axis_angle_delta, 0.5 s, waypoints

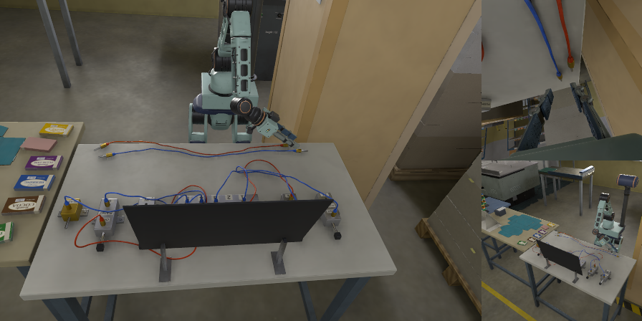R 422 259 995, 1 82 -58, -100 2 1, 44. Base. Camera 1406 -137 1809, -72 14 -68, 11 99 9

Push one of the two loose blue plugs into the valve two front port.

position: -0.3 1.0 -3.3; rotation: 0.02 0.04 -1.00 1.7; gripper: 2.2
